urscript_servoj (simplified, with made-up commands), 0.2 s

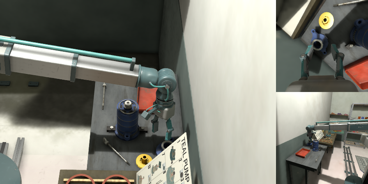R joints 2 81 194 194 -17 -81 -43, 888 -94 69, 0 -28 -96, -69 70 -20, 56. Torso joints 706. Base. Camera 745 -977 1252, 3 68 -73, 100 0 4
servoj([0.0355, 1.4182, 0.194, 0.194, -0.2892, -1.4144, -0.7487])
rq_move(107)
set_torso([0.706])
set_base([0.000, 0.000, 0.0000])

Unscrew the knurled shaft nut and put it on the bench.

servoj([0.0315, 1.4439, 0.184, 0.184, -0.2532, -1.4425, -0.2639])
rq_move(151)
